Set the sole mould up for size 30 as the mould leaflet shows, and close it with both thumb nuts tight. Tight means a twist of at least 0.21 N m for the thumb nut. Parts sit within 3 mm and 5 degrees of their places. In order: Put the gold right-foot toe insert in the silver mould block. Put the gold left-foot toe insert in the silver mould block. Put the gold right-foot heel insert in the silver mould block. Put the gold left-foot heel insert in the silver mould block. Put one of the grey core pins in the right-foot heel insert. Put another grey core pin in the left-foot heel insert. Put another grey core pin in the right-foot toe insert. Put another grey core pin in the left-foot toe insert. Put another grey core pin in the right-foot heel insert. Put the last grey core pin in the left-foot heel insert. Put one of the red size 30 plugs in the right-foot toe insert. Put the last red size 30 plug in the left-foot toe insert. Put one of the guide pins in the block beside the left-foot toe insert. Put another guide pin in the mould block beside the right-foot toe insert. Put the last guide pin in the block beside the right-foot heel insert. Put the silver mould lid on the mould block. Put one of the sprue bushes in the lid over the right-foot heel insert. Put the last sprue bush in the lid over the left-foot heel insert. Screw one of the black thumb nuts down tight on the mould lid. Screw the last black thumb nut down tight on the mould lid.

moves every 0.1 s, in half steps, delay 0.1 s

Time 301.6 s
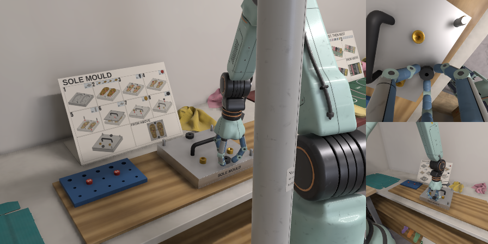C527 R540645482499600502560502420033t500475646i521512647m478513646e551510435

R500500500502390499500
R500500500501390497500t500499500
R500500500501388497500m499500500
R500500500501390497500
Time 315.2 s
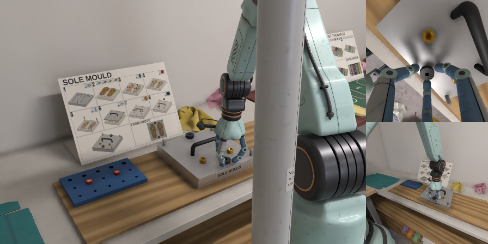C527 R540646483499600502541498591037t500474646i523513647m478513646e551510435

R500500500501390497500
R500500500501390497500
R500500500501390497500
R500500500501390497500
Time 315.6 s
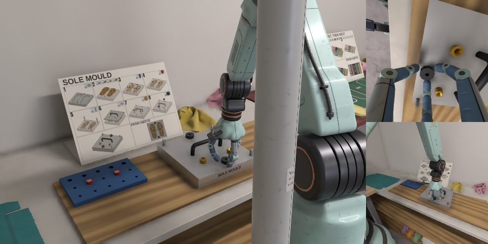C527 R540646482499600502460497592037t500474646i523513647m478513646e551510435

R500500500501390497500
R500500500501390497500
R500500500501390497500
R500500500501388497500
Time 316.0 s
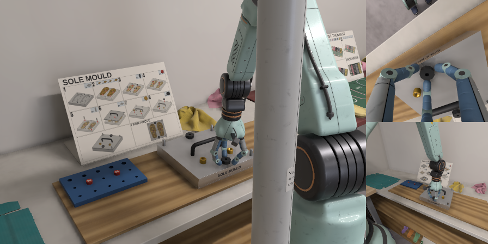C527 R540646483499600502406498533037t500474646i523513647m478513646e551510435

R500500500501390497500
R500500500501390497500
R500500500501388497500
R500500500501390497500
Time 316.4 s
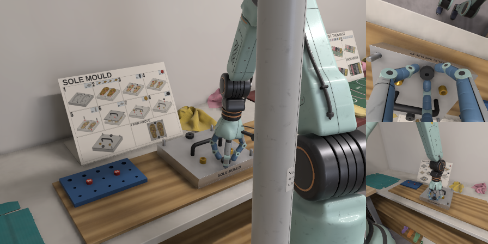C527 R540646483499600502412500452037t500474646i523513647m478513646e551511435

R500500500501392497500t500504501i495497500m503498501
R500500500502388499500
R500500500502398499500t500504500i495497499m504498500
R500500500502436499500t500506500i495497500m505497500
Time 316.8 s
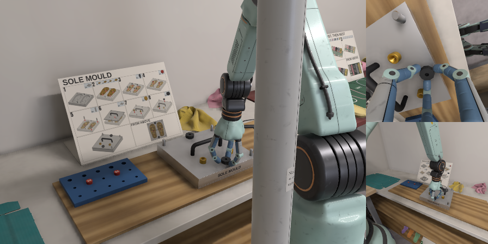C527 R540646483498600502475502403030t500477647i520511647m480512647e551511435

R500500500500476500500t500506500i499499500m501499500
Rt500505498i494496497m506497497
Rt500509495i488492493m513493493
R500500500500508500500t500514492i482488489m519489489
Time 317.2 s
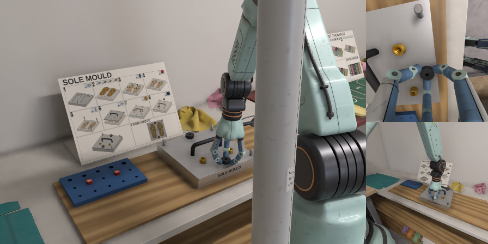C527 R540646483498600502494502400027t500479647i518511647m481511647e551510435

R500498500500546500500t500516492i481488489m520489489
R498498501498588501500i481488489m520488489
R500498500499606503500i480489489
R500498500499610503500m518487489
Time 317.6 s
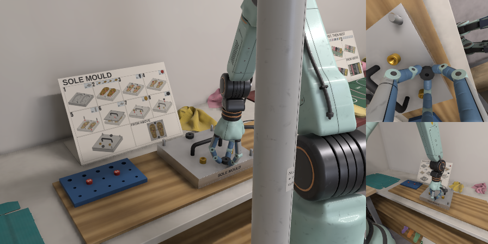C527 R540646483499600502452501412025t500479646i518509646m483512646e551511435

R500498500499614503500
R500498500499614503500
R500498500499612503500
R500498500497612503500
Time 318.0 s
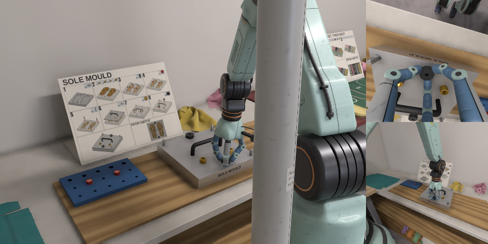C527 R540646482498600503403499477025t500480646i518510646m483512646e551511435

R500498500497610503500
R500498500498610501500
R500498500498612501500i479490488m518486489
R500498500499612503500
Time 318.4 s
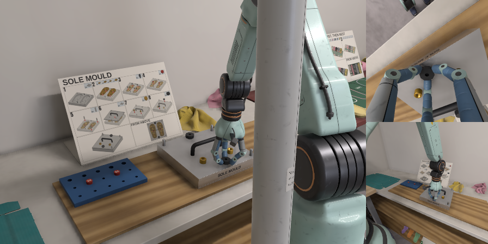C527 R540646482499600502417498556025t500480646i518510646m483512646e551511435

R500498500499612503500
R500498500499610503500
R500498500499610503500
R500498500499612503500
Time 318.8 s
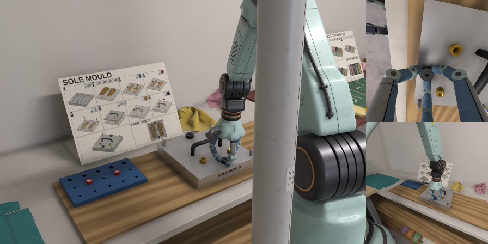C527 R540646483499600502486498599025t500480646i517510646m482511646e551511436

R500498500499612503500
R502498499499612503500
R502496499499612503500
R500496500501612502500m517486489
